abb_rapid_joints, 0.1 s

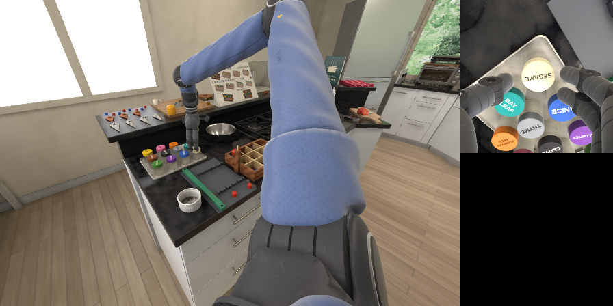R joints -29 130 4 93 -56 32 -7, 695 -707 85, 1 0 -100, -53 85 0, 57, tips 0 -40 176, 15 39 178, -15 39 178. Torso joints 625. Base. Head -59 31. Camera 102 -86 543, 44 -73 -52, -86 -52 0
MoveAbsJ [-28.8,129.8,4.3,92.9,-56.4,32.1,-7.1], vmax, fine, tool0;
g_MoveTo 56.8;
Set_thumb [0.0,-40.2,176.1];
Set_index [15.2,39.0,178.2];
Set_middle [-15.2,39.3,178.0];
Set_torso [625.0];
Set_base [0.0,0.0,0.0];
Set_head [-58.9,31.1];

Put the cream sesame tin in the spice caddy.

MoveAbsJ [-28.7,129.7,4.3,93.0,-56.4,31.9,-7.0], vmax, fine, tool0;
g_MoveTo 56.4;
Set_thumb [0.0,-40.4,176.1];
Set_index [15.2,38.0,178.1];
Set_middle [-15.2,38.3,178.0];
